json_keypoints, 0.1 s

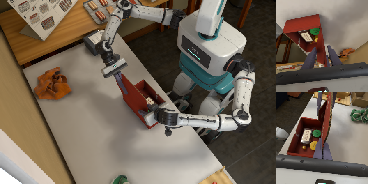R 534 -90 149, 1 70 -71, 100 -2 0, 2. L 530 55 154, -4 -71 -71, 100 -5 -1, 44. Base. Camera 959 613 1388, -32 -45 -84, -78 62 -3
{"right": {"points": [531.7, -174.2, 234.3, 522.4, -89.7, 149.0, 544.6, -90.0, 149.1]}, "left": {"points": [534.5, 140.0, 238.7, 561.7, 53.7, 153.7, 498.0, 56.8, 154.1]}, "base": [0.0, 0.0, 0.000]}

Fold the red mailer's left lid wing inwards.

{"right": {"points": [531.3, -173.9, 232.7, 522.7, -88.8, 147.9, 543.0, -89.1, 148.0]}, "left": {"points": [535.3, 139.7, 238.7, 547.7, 54.2, 153.8, 514.3, 55.7, 153.9]}, "base": [-0.1, 0.0, 0.000]}
